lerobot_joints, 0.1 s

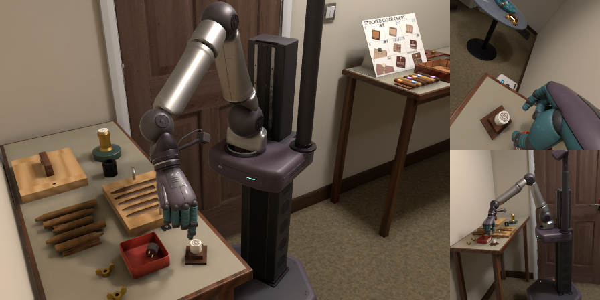R joints 0 22 8 98 42 43 -83, 538 160 88, 3 1 -100, 46 89 3, 25, tips 15 19 124, 15 74 126, 6 44 74, -10 40 66, -21 39 59. Torso joints 609. Base. Camera 1079 676 674, -71 -53 -47, -59 80 -1
{"j1.pos": -0.3, "j2.pos": 22.2, "j3.pos": 7.7, "j4.pos": 98.1, "j5.pos": 42.1, "j6.pos": 43.5, "j7.pos": -83.1, "grip.pos": 26, "thumb_x.pos": 15.2, "thumb_y.pos": 19.5, "thumb_z.pos": 124.1, "index_x.pos": 15.3, "index_y.pos": 74.4, "index_z.pos": 125.7, "middle_x.pos": 6.4, "middle_y.pos": 43.7, "middle_z.pos": 73.9, "ring_x.pos": -9.7, "ring_y.pos": 40.4, "ring_z.pos": 65.7, "little_x.pos": -21.5, "little_y.pos": 39.5, "little_z.pos": 59.2, "t1.pos": 609.0, "forward.pos": 0.0, "left.pos": 0.0, "turn_left.pos": 0.0}

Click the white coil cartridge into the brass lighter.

{"j1.pos": -2.1, "j2.pos": 22.3, "j3.pos": 7.7, "j4.pos": 99.0, "j5.pos": 40.6, "j6.pos": 42.8, "j7.pos": -81.0, "grip.pos": 25, "thumb_x.pos": 15.2, "thumb_y.pos": 19.7, "thumb_z.pos": 124.1, "index_x.pos": 15.4, "index_y.pos": 74.8, "index_z.pos": 125.3, "middle_x.pos": 6.4, "middle_y.pos": 43.9, "middle_z.pos": 74.1, "ring_x.pos": -9.7, "ring_y.pos": 40.4, "ring_z.pos": 65.9, "little_x.pos": -21.3, "little_y.pos": 39.4, "little_z.pos": 59.1, "t1.pos": 609.0, "forward.pos": 0.0, "left.pos": 0.1, "turn_left.pos": 0.0}
